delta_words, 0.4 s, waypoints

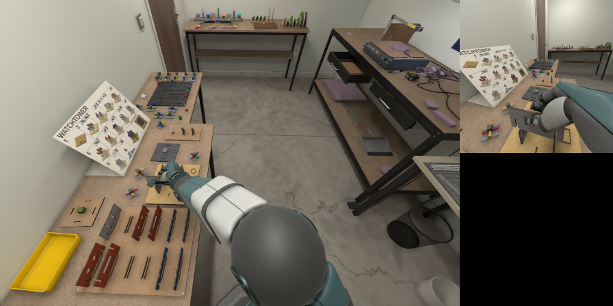R -267 595 370, -69 72 4, 5 -1 100, 0, tips 15 42 124, 24 54 126, 6 54 125. Base. Head 52 50. Camera 732, 0 77 64, 100 0 0

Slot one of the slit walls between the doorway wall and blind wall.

R down 16 away 10 tipaway 1t508543471i494476487m498475484 B500500500 E499500
